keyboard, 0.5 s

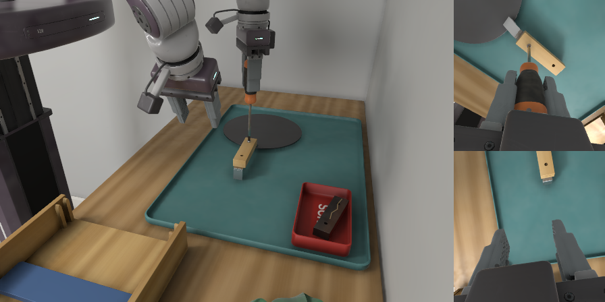R -49 250 573, 14 88 46, 95 1 -30, 52. L 55 251 758, 1 100 0, 21 0 -98, 30. Base. Camera 456, 0 49 87, 100 0 0

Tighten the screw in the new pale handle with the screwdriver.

L> a1 f1 w1 e61 x9
